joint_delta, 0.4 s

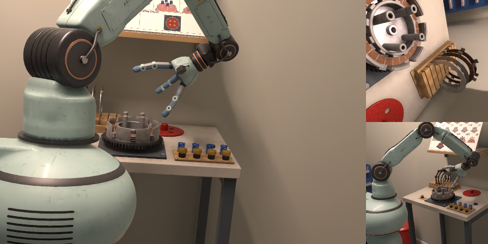R joints 45 44 85 41 87 -106, 425 -212 162, 9 77 -63, 70 40 59, 142, tips 0 -89 143, 77 44 143, -76 44 143. Torso joints 311. Base. Camera -1040 -140 431, 97 -11 -24, -9 -99 9

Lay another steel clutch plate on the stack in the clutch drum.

R486673296651691647500t500500500i500500500m500500500 B500500500
